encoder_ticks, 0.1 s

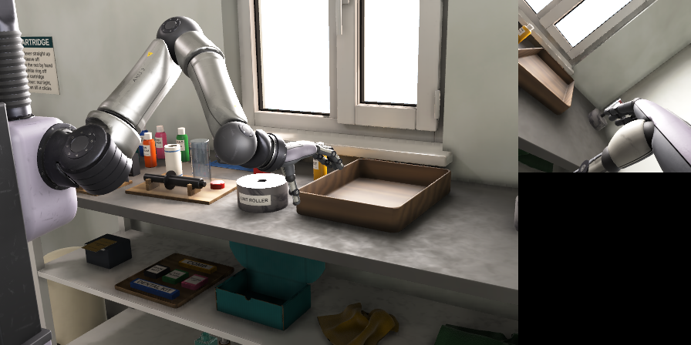R joints 134 8 -90 137 -57 90 52, 263 -493 185, 43 -25 -86, 76 -41 50, 81, tips 13 -10 103, 18 89 104, 3 90 105, -11 90 102. Torso joints 729. Base. Camera -726 -870 509, 86 42 -28, 43 -90 -4
3567,2135,1021,3604,1402,3071,2638,81,13,-10,103,18,89,104,3,90,105,-11,90,102,729,0,0,2048

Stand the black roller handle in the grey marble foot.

3650,2152,985,3595,1233,3076,2726,81,13,-10,103,18,89,104,3,90,105,-11,90,102,729,0,0,2048
